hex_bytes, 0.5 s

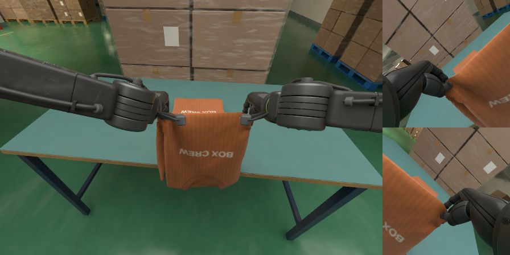R 159 291 363, -2 95 30, -3 -30 95, 1, tips 13 36 103, 18 51 107, 0 48 106, -10 40 102, -23 41 92. L -75 290 367, 2 95 31, -7 31 -95, 0, tips 17 -40 101, 16 -52 106, 4 -47 104, -11 -43 102, -23 -44 92. Base. Head 0 42. Camera 567, 0 67 74, 100 0 0

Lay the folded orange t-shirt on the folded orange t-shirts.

7FE801802800800800FFF8008008008008008008008008008008008008008008008027FE801800800800FFF8008008008008008008008008008008008008008008009687F77FB800800
